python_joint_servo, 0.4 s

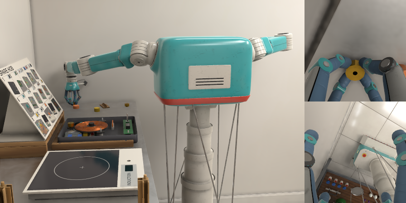R joints 71 76 -69 121 -88 83 81, 391 -302 927, -1 1 -100, -93 37 1, 126, tips 0 -73 123, 72 0 123, 0 72 123, -72 0 123. L joints 48 64 -40 43 -103 84 -122, 490 628 818, -1 -1 -100, -28 -96 1, 20, tips 0 16 123, 17 0 123, 0 -17 122, -17 0 122. Torso joints 421. Base. Camera -1498 482 1296, 96 -16 -24, -16 -99 0
right.servo_j([1.240, 1.335, -1.197, 2.113, -1.537, 1.454, 1.420])
right.gripper.move(0.126)
right.move_thumb(0.000, -0.073, 0.123)
right.move_index(0.072, 0.000, 0.123)
right.move_middle(0.000, 0.072, 0.123)
right.move_ring(-0.072, 0.000, 0.123)
left.servo_j([0.834, 1.113, -0.691, 0.752, -1.804, 1.465, -2.125])
left.gripper.move(0.020)
left.move_thumb(0.000, 0.016, 0.123)
left.move_index(0.017, 0.000, 0.123)
left.move_middle(0.000, -0.017, 0.122)
left.move_ring(-0.017, 0.000, 0.122)
torso.move(0.421)
base.move(0.000, 0.000, 0.000)

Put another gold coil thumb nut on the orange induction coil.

left.servo_j([0.842, 1.217, -0.671, 0.940, -1.765, 1.565, -2.034])
left.gripper.move(0.005)
left.move_thumb(0.000, -0.002, 0.113)
left.move_index(-0.009, 0.000, 0.108)
left.move_middle(0.000, 0.005, 0.109)
left.move_ring(0.007, 0.000, 0.108)
